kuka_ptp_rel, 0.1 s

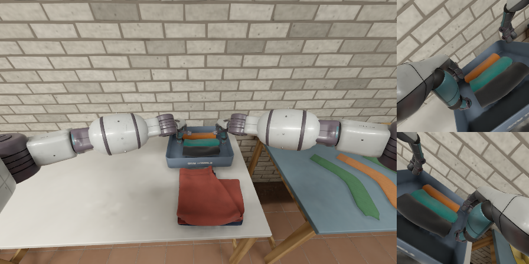R joints 100 44 -100 101 33 -52 73, 819 -134 965, 21 1 -98, 97 13 21, 68, tips 21 14 153, 30 102 155, 6 102 155. L joints 93 41 -90 101 31 -58 69, 817 97 966, 21 -1 -98, -97 13 -21, 68, tips 21 -14 153, 30 -102 155, 6 -102 155. Torso joints 516. Base. Head 0 38. Camera 176 0 1501, 79 0 -62, 0 -100 0

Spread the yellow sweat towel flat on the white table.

R: PTP_REL {A1 0.30, A2 1.00, A3 0.11, A4 1.32, A5 -0.06, A6 -0.75, A7 0.30}
R: GRIP(68.6)
L: PTP_REL {A1 0.23, A2 1.08, A3 0.20, A4 1.29, A5 0.43, A6 -0.41, A7 0.18}
L: GRIP(68.1)
